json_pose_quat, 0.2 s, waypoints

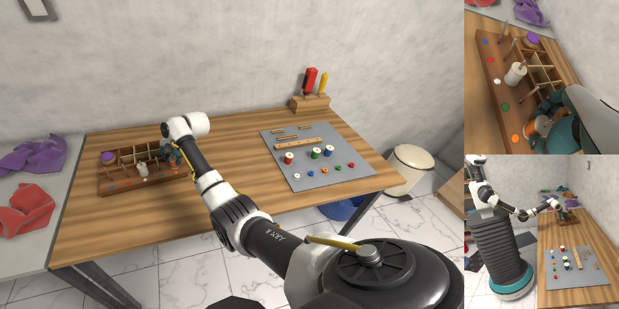R 653 -231 862, 2 1 -100, 92 39 2, 25, tips 16 27 124, 24 67 125, 6 67 125, -11 43 56, -22 41 52. Base. Head -37 43. Camera 76 -53 1453, 56 -44 -70, -60 -80 2
{"arm": {"position": [0.653, -0.231, 0.862], "rotation": [0.003, 0.551, 0.835, 0.011], "gripper": 0.025, "thumb": [0.016, 0.027, 0.124], "index": [0.024, 0.067, 0.125], "middle": [0.006, 0.067, 0.125], "ring": [-0.011, 0.043, 0.056], "little": [-0.022, 0.041, 0.052]}, "base": [0.000, 0.000, 0.000], "head": [-0.643, 0.743]}

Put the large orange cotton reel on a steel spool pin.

{"arm": {"position": [0.653, -0.231, 0.863], "thumb": [0.015, 0.026, 0.124], "index": [0.024, 0.068, 0.126], "middle": [0.006, 0.068, 0.125], "little": [-0.021, 0.041, 0.052]}, "head": [-0.641, 0.743]}
